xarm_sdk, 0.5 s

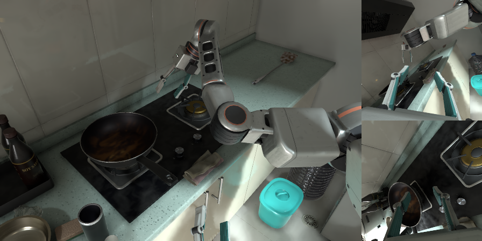R 656 -604 205, 51 -4 -86, -83 -28 -48, 70. L 547 -84 151, -14 -99 7, -70 5 -72, 80. Camera 637 269 743, -3 -79 -62, -100 3 0
right.set_servo_cartesian([655.6, -604.4, 204.7, -150.8, -10.2, -77.0])
right.set_gripper_position(415)
left.set_servo_cartesian([547.2, -84.1, 151.0, -84.2, -43.9, 167.9])
left.set_gripper_position(473)

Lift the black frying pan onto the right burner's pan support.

right.set_servo_cartesian([706.0, -608.4, 193.9, -149.1, -18.4, -54.9])
left.set_servo_cartesian([565.1, -111.1, 145.7, -63.7, -58.1, 159.3])
